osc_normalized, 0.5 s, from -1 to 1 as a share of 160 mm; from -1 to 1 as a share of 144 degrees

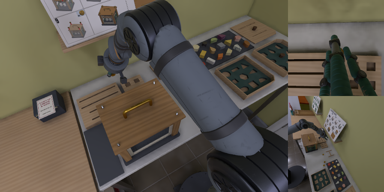R 777 214 106, 56 13 -82, 59 -76 28, 32. Base. Camera 192 273 670, 53 -19 -82, -46 -89 -9

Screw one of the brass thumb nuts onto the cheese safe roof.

[-0.506, 0.122, 0.487, -0.001, -0.002, -0.006, 1.00, 0.000, 0.000, 0.000]
